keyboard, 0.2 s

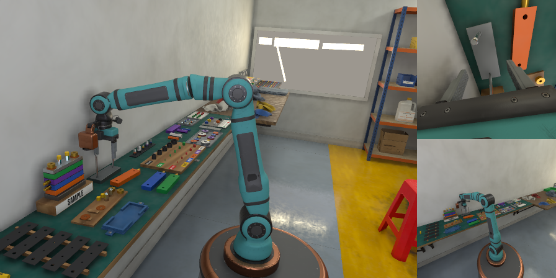R -413 537 1292, 0 100 0, 95 0 -30, 75. Base. Camera 1442, 2 32 95, 100 -6 0

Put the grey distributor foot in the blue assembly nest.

> a1 f41 w1
